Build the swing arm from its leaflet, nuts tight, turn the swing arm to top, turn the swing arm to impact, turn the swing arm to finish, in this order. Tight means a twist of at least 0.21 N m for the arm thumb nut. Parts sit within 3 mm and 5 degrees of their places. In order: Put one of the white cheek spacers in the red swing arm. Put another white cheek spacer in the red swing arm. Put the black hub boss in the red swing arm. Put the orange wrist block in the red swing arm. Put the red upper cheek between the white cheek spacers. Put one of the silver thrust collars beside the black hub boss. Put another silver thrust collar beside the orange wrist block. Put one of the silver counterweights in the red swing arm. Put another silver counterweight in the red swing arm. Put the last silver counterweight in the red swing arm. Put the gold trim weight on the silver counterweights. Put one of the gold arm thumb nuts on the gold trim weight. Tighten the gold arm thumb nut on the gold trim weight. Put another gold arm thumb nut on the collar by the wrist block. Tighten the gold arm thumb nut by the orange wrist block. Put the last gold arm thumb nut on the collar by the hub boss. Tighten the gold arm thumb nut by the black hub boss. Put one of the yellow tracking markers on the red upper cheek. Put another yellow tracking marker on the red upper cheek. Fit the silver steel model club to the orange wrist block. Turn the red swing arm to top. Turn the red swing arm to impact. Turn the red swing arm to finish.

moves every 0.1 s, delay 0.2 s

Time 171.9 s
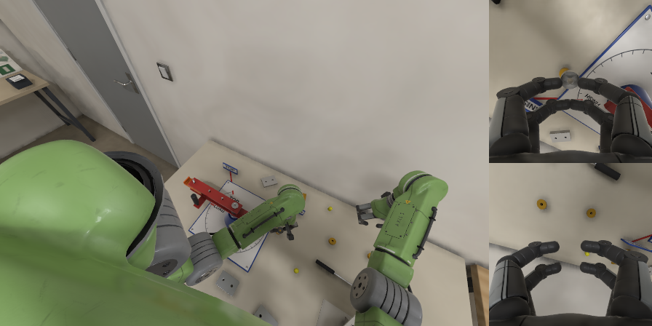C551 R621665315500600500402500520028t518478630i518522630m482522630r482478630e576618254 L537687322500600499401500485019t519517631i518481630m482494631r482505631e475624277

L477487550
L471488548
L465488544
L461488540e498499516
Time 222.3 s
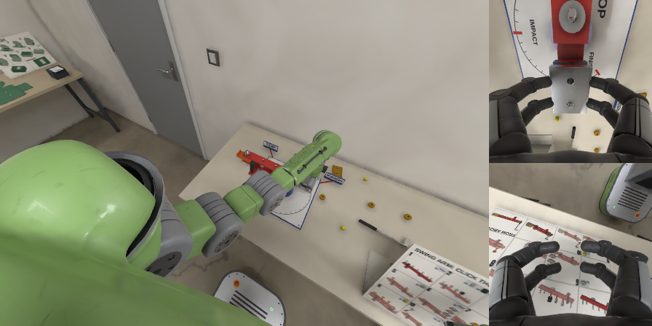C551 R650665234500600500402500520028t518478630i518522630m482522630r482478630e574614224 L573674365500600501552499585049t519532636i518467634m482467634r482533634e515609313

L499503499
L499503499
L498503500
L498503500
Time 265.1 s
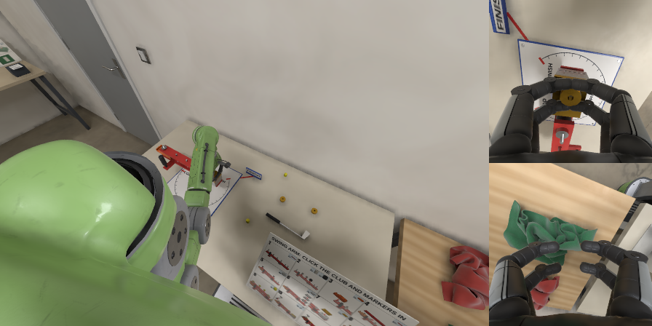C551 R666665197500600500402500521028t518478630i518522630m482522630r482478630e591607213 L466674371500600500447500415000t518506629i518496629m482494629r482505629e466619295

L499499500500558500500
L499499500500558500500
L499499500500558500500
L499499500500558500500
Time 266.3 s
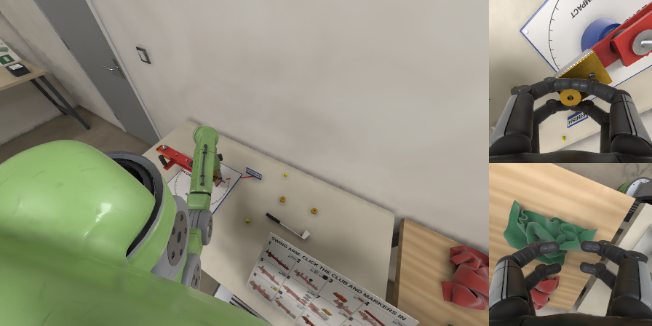C551 R666665197500600500402500521028t518478630i518522630m482522630r482478630e591607213 L466674371500600500487500599000t518506629i518495629m482494629r482505629e466628296

L499499500500546500500
L499499500500524500500
hold
hold
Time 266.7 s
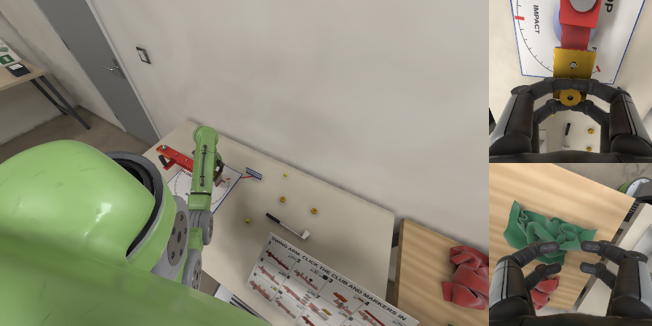C551 R666665197500600500402500521028t518478630i518522630m482522630r482478630e591607213 L466674371500600500554500584000t518506629i518495629m482494629r482505629e466630297

Lt500492496
Lt500496497i500507495m500508495r500493495
Lt500504500i500497499m500498499r500503499
Lt500509501i500491501m500492501r500509501
Lt500509502i500490502m500491501r500510502
Lt500508501i500490502m500491501r500510502
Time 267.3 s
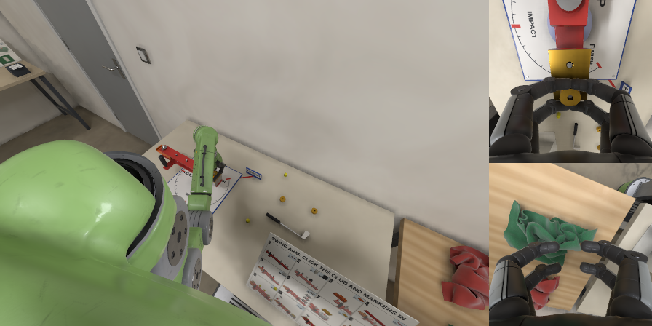C551 R666665197500600500402500521028t518478630i518522630m482522630r482478630e591607213 L466674371500600500555500583000t518506629i518494629m482494629r482505629e466630297

Lt500503501i500493502m500494501r500507502
Lt501500500i500497501m500498501r500502501
L499500499500499500500t500499500i500501500m500501500r500499500
L499500499500492500500
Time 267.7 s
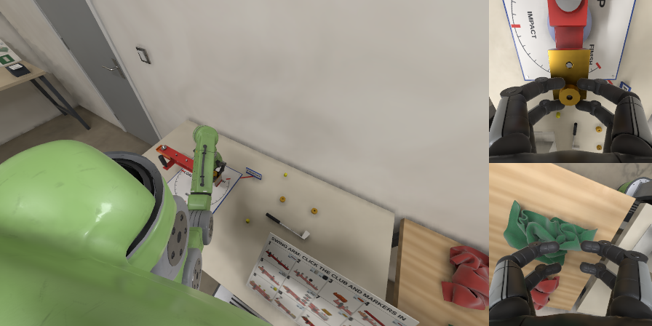C551 R666665196500600500402500521028t518478630i518522630m482522630r482478630e591607212 L466673371500600500555500583017t518516631i518484631m482484630r482516631e466629296

L499500499500483500500
Re500499500 L499500499500467500500e500503501
L499500499500453500500
L499500500500446499500
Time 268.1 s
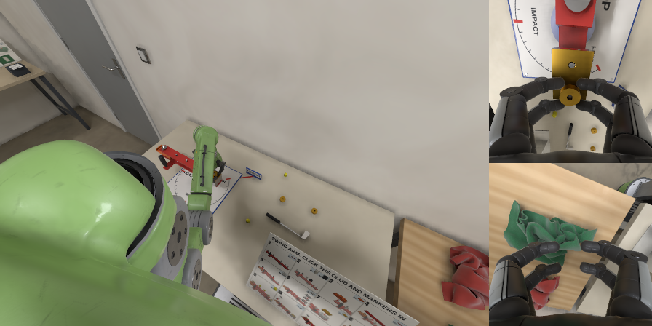C551 R666665197500600500402500521028t518478630i518522630m482522630r482478630e591607213 L466673371499600500545500589015t518515631i518484631m482484631r482516631e466629296

L499499500500445499500
L499499499500445500500
L499500499500445500500
L499500499500445500500
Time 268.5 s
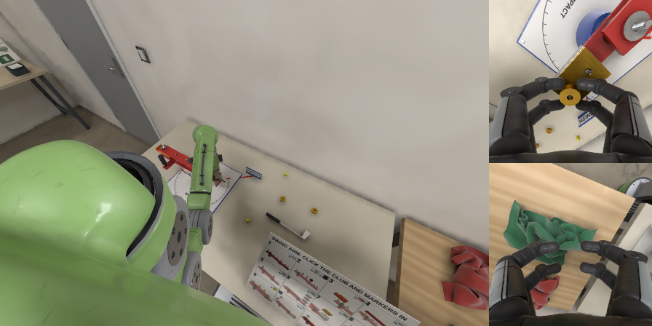C551 R666664196500600500402500521028t518478630i518522630m482522630r482478630e591606213 L466672371500600500466500594015t518515631i518484631m482485631r482516631e466626296

L499500499500445500500
L499499500500445500500e500495499
L499500500500445500500
L499500500500444500500
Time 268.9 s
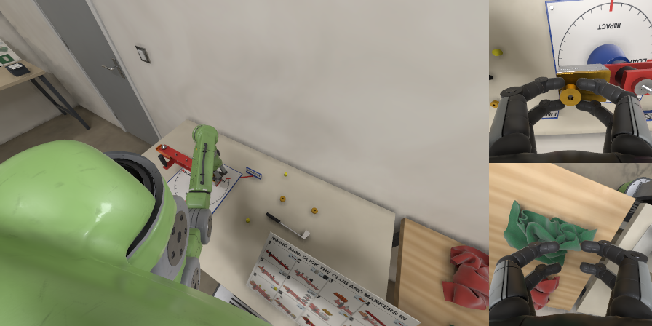C551 R666664197500600500402500521028t518478630i518522630m482522630r482478630e591606213 L466673371500600500410500543015t518515631i518484631m482485631r482516631e466623295

L499500499501444500500
L498500499501445500500
L499499500500445499500
L499499500500445499500
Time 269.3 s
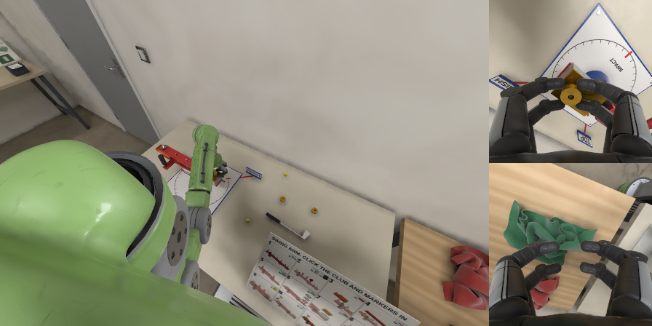C551 R666664196500600500402500521028t518478630i518522630m482522630r482478630e591606212 L466673371499600500406499465015t518515631i518484631m482485631r482516631e466620294

L499499500500445500500e500494499
L499500499500445500500
L499500499500444500500
L499500499501444500500
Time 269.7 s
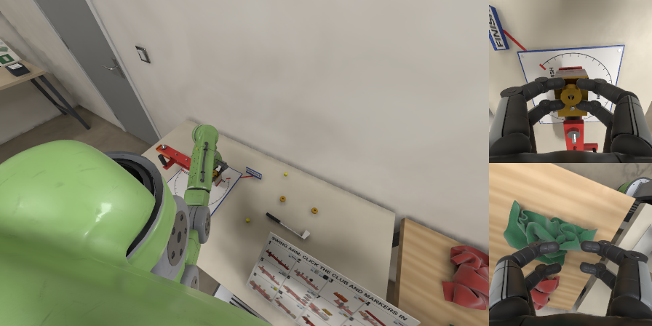C551 R666664197500600500402500521028t518478630i518522630m482522630r482478630e591606213 L466673371500600500458500409015t518515631i518484631m482485631r482516631e466617295

L499499500501445500500
L499500500500445500500
L499499500500445500500e500493500
L498499500501445500500
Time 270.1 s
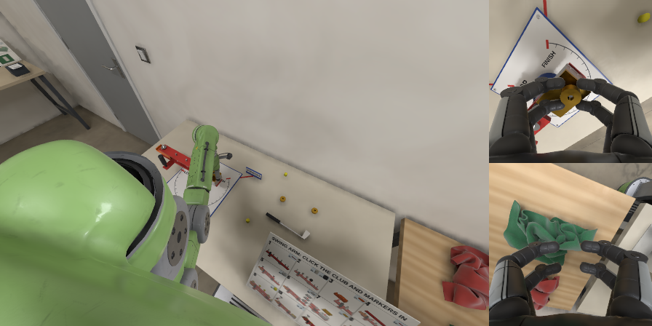C551 R666664197500600500402500521028t518478630i518522630m482522630r482478630e591606213 L466673371500600500535500406015t518515631i518484631m482485631r482516631e466613294

L499500500501445500500
Re500499500 L499500499500445499500e500498500
L499500499500444499500
L499500499500444500500
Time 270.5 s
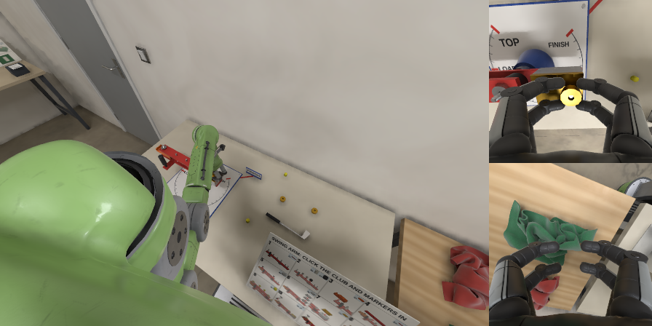C551 R666664197500600500402500521028t518478630i518522630m482522630r482478630e591606213 L466673371499600500591500459015t518515631i518484631m482485631r482516631e466611294

L499500499500448500500
L499499500500467500500
L499499500501487500500
hold
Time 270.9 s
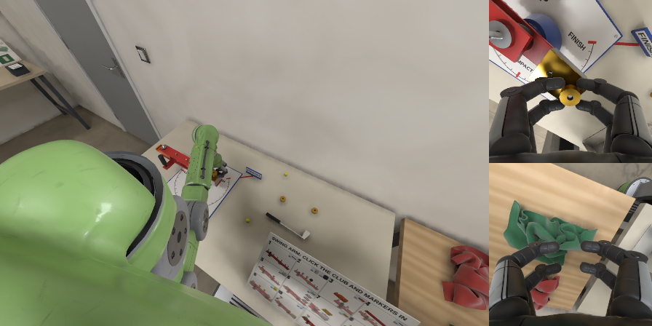C551 R666664197500600500402500521028t518478630i518522630m482522630r482478630e591606213 L466673371500600500595500532015t518515631i518484631m482485631r482516631e466608294

L499500499500500500500
hold
hold
Lt500497500i500503500m500503500r500497500
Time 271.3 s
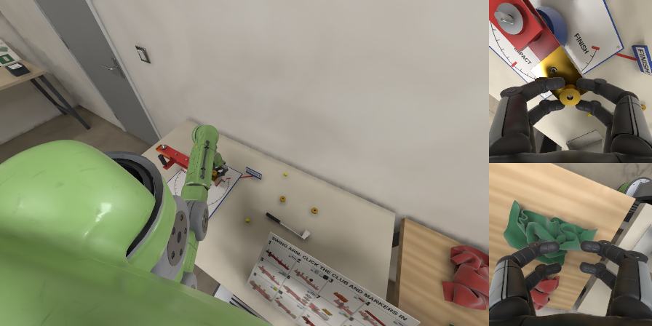C551 R666664197500600500402500521028t518478630i518522630m482522630r482478630e591606213 L466673371500600500593500536015t518515631i518484631m482485631r482516631e466608294

Lt500495500i500505500m500505500r500495500
Li500505500m500505500r500495500
Lt500496500i500505500m500505500r500495500
Lt500497500i500500499m500505500r500499500
Lt500499500m500500499r500500499
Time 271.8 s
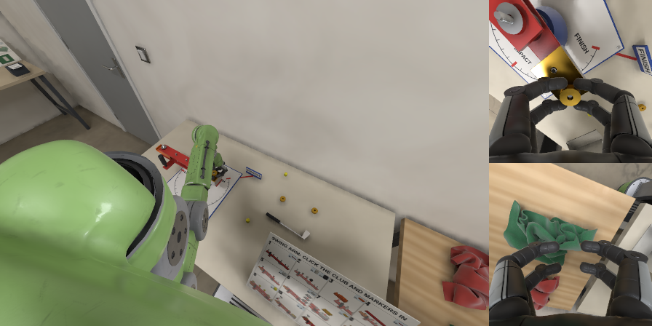C551 R666664197500600500402500521028t518478630i518522630m482522630r482478630e591606213 L466673371500600500593500536006t518511631i518488631m482489631r482511631e466608294

Lt500498497i500507496m500505496r500494496
Lt500495495i500513493m500510493r500488493
L499499500500501500500t500493494i500516491m500514491r500485491
L499498500500508500500i500512493m500512493r500488493
L499498500500517500500t500493497i500510496m500512494r500490496
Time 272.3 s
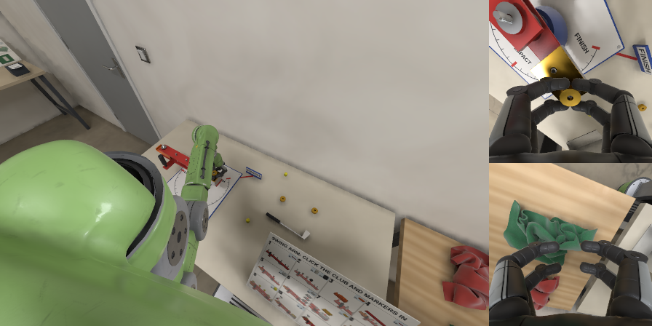C551 R666664197500600500402500521028t518478630i518522630m482522630r482478630e591605212 L466673371500600500593500536000t518508628i518494628m482493629r482506628e466608294

L499498500500533500500t500493497i500511495r500489495
L499498500500546500500i500511494m500512493r500488494
L499498500500553500500t500493496i500511493m500512493r500488493
L499499500500554500500
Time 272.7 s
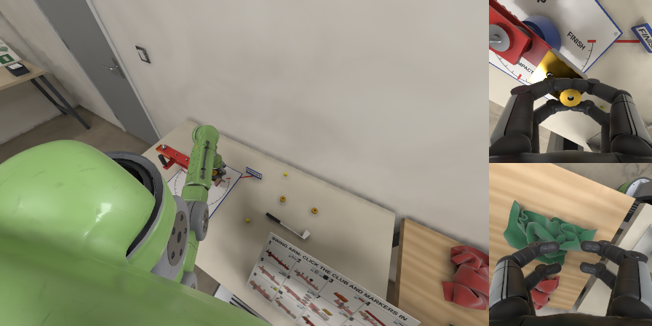C551 R666664197500600500402500521028t518478630i518522630m482522630r482478630e591606213 L466673371499600500600501494000t518506629i518495629m482494629r482505629e466610294

L499499500500555500500
L499499500500555500500
L499499500500555499500
L499499500500555500500
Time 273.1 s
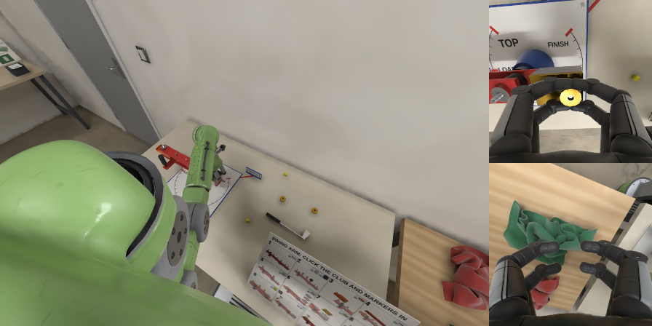C551 R666664197500600500402500521028t518478630i518522630m482522630r482478630e591606213 L466673371499600500567501426000t518506629i518495629m482495629r482505629e466613294

L499499500500554500500
L499499499500554500500
L499499499499554500500
L499499499499552500500
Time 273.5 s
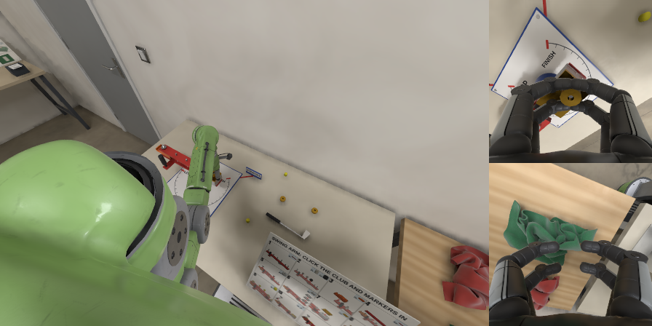C551 R666664197500600500402500521028t518478630i518522630m482522630r482478630e591606213 L466673371499600501506501400000t518506629i518495629m482495629r482505629e466615294

L499499500500540500500
L499499500500527500500
L499499499500520500500
L499499500500518500500
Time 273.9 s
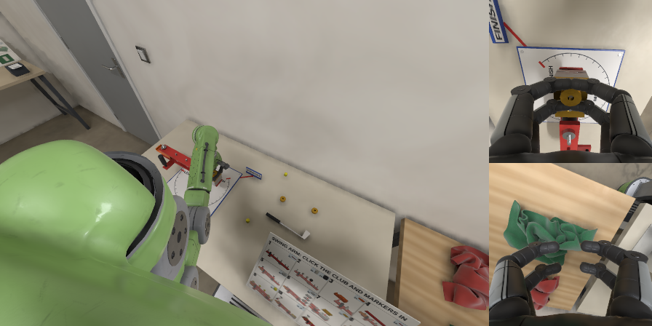C551 R666664197500600500402500521028t518478630i518522630m482522630r482478630e591606213 L466673371500600500442500419000t518506629i518495629m482495629r482505629e466617294

L499499500500518500500
L499499500500518500500
L499499500500518500500
L499499500500518500500
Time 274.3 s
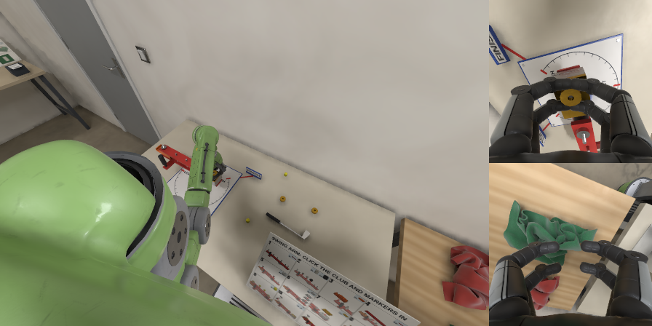C551 R666664197500600500402500521028t518478630i518522630m482522630r482478630e591606213 L466673371499600500425500434000t518506629i518495629m482495629r482505629e466618294

L499499500500518500500
L499499500500518500500
L499499500499518500500
L499499500499520500500
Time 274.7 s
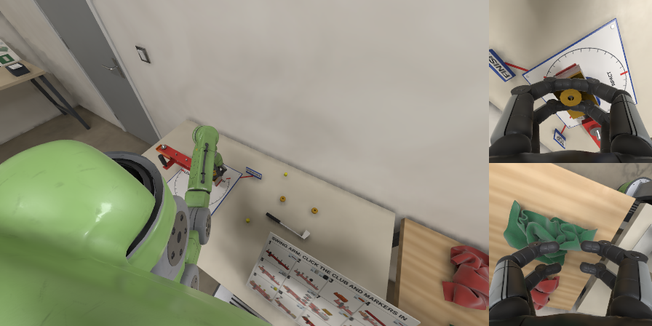C551 R666664197500600500402500521028t518478630i518522630m482522630r482478630e591606213 L466673371499600501409500459000t518506629i518495629m482495629r482505629e466619294

L499499500500532500500
L499499500500543500500
L499499500500538500500
L499499500500527500500
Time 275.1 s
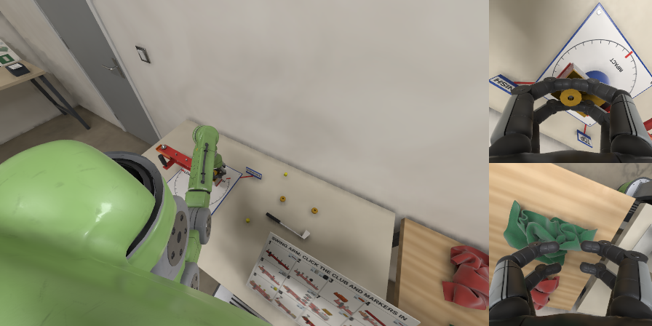C551 R666664197500600500402500521028t518478630i518522630m482522630r482478630e591606213 L467673371499600500400499501000t518506629i518495629m482495629r482505629e466621295

L499499500500520500500
L499499500500518500500
L499499500500518500500
L499499500499518500500
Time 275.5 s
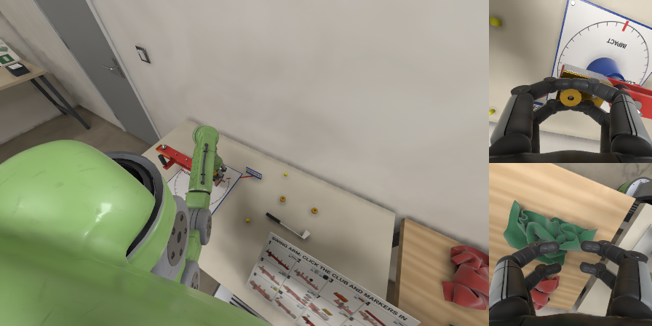C551 R666664197500600500402500521028t518478630i518522630m482522630r482478630e591606213 L466673371499600500405499531000t518506629i518495629m482495629r482505629e466622295

L499499500499518500500
L499499500500518500500
L499499500500518500500
L499499500500518500500
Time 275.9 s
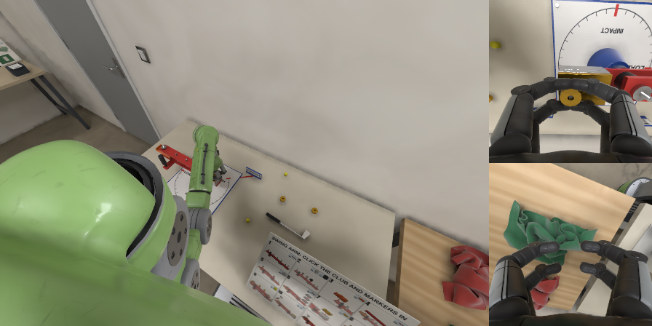C551 R666664197500600500402500521028t518478630i518522630m482522630r482478630e591606213 L467673371499600500418499557000t518506629i518495629m482495629r482505629e466623295

L499499500500518500500
L499499500500520500500
L499499500500532500500
L499499500500545500500t500492496i500512493m500513492r500487493
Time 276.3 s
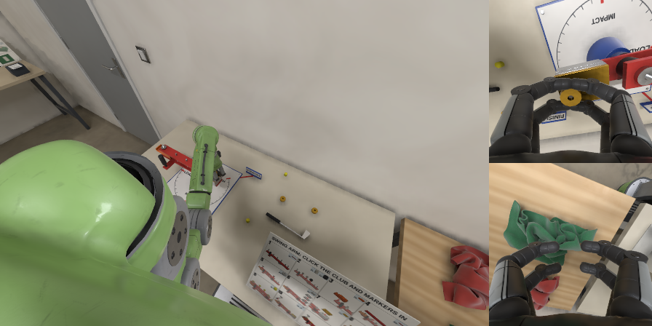C551 R666664197500600500402500521028t518478630i518522630m482522630r482478630e591606213 L466673371499600500433499574000t518506629i518495629m482495629r482505629e466624295

L499499500499553500500
L499499500499554500500
L499500500500555500500
L499500500500551500500t500492495i500514492m500514491r500487492
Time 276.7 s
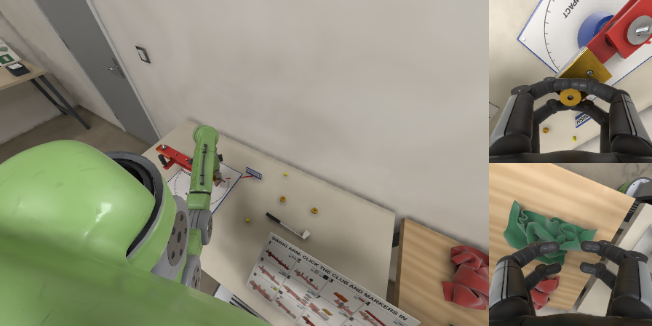C551 R666664197500600500402500521028t518478630i518522630m482522630r482478630e591606213 L466673371500600500500500600000t519505630i518495629m482495630r482505630e466626296

L499499500500533500500
L499500500500513500500
hold
L499500500500500500500
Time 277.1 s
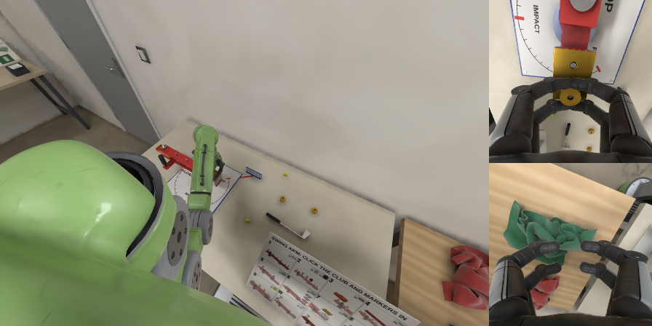C551 R666664197500600500402500521028t518478630i518522630m482522630r482478630e591606213 L466673371500600500547500588000t519505630i518495630m482495630r482505630e466628296

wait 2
Lt500496496i500508494m500509494r500492494
Lt500504499i500498498m500498498r500502498
Lt500509501i500491501m500491501r500509501
L499499500t500510502i500490502m500490501r500510502
Lt499509502i500490502m500490501r500510502
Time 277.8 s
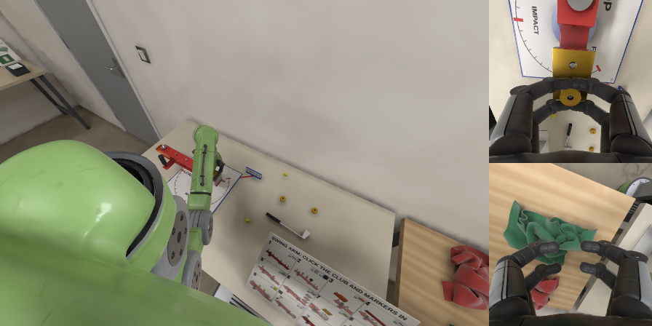C551 R666664197500600500402500521028t518478630i518522630m482522630r482478630e591606213 L466673371500600500547500588000t519507629i518493629m482493629r482506629e466628296

Lt499503500i500493501
Li500497500m500498500r500502500
L499500499500498500500i500501500m500501500r500499500
L499500499500492500500t500499500m500502500
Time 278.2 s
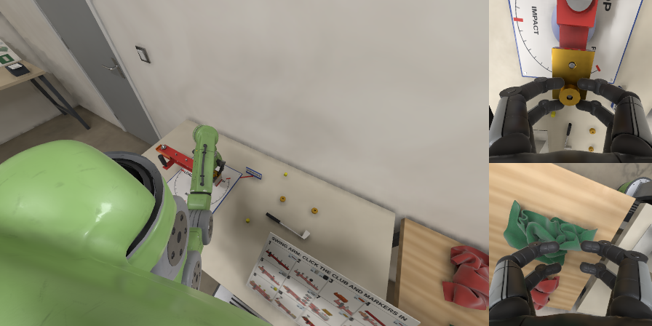C551 R666664196500600500402500521028t518478630i518522630m482522630r482478630e591606213 L466673371500600500547500588017t518516631i518483631m482483630r482517631e466628296

L499500499500483500500
L499500499500468500500
L499500499500454499500
L499500500500447499500
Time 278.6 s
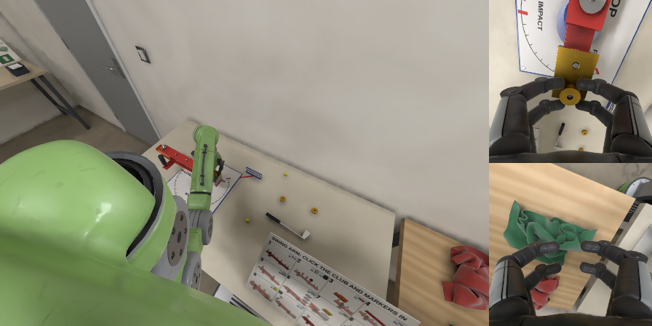C551 R666664197500600500402500521028t518478630i518522630m482522630r482478630e591606213 L466673371499600500531500595015t518515631i518484631m482485630r482515631e466628296

L498500500500445500500
L498500499500445500500
L499499499500446500500
L499500499500446500500
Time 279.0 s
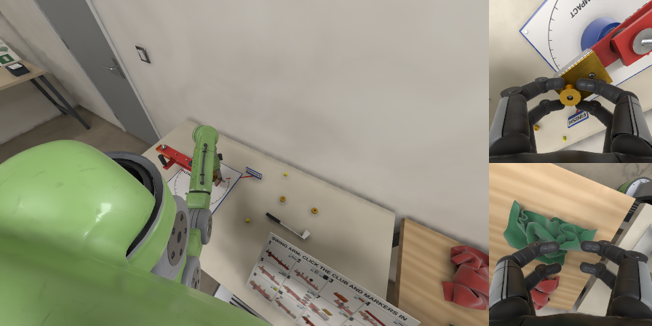C551 R666664197500600500402500521028t518478630i518522630m482522630r482478630e591606213 L466673371500600500450500586015t518515631i518485631m482485630r482515631e466624295

L500500500501445500500
L499500499500445500500
L499499499500445499500
L499500500500446499500e500495500
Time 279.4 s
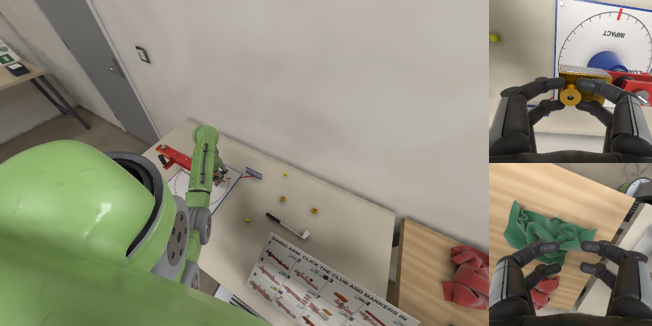C551 R666664197500600500402500521028t518478630i518522630m482522630r482478630e591606213 L467673371499600500406499535015t518515631i518485631m482485630r482515631e466621295

L499500500500446500500
L499500500500446500500
L499499499500445500500
L499500499501445500500
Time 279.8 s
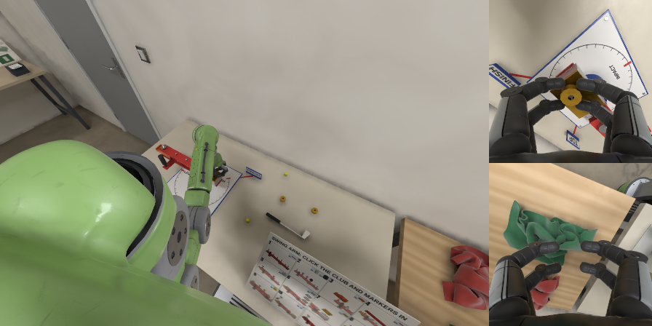C551 R666664197500600500402500521028t518478630i518522630m482522630r482478630e591605213 L467673371500600500413500451015t518515631i518485631m482485630r482515631e466617295

L499499499501446500500
L498500499500446499500
L499500500500445499500
L499500500500445500500
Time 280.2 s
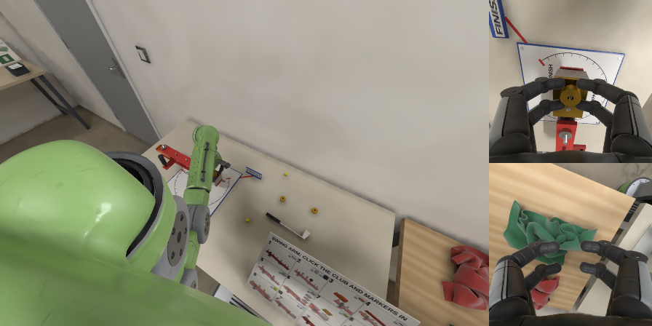C551 R666664197500600500402500521028t518478630i518522630m482522630r482478630e591605213 L467673371499600500463500407015t518515631i518485631m482485630r482515631e466615294

L499500500500446500500e500495500
L499500499500446500500e500501500
L499499499501446500500
L499499499501446500500
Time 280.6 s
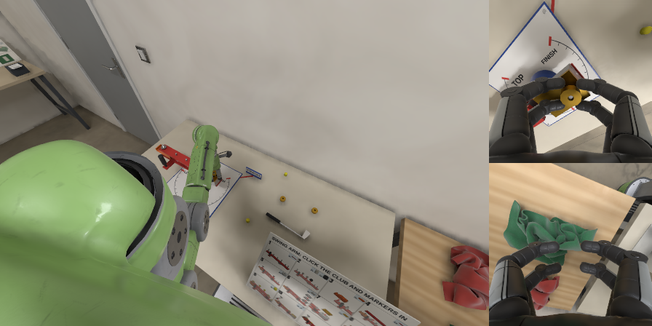C551 R666664197500600500402500521028t518478630i518522630m482522630r482478630e591605213 L466673371500600500539500408015t518515631i518485631m482485630r482515631e466611294

L499499499500445500500
L498500500500445499500
L499500500501446499500
L499500500500445500500
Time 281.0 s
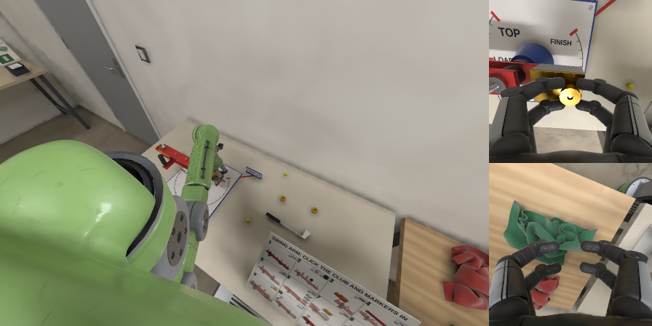C551 R666663197500600500402500521028t518478630i518522630m482522630r482478630e591605213 L466672371499600500592501462015t518515631i518485631m482485630r482515631e466609294

L499500499500449500500
L499499500500467500500
L499500499500487500500
hold
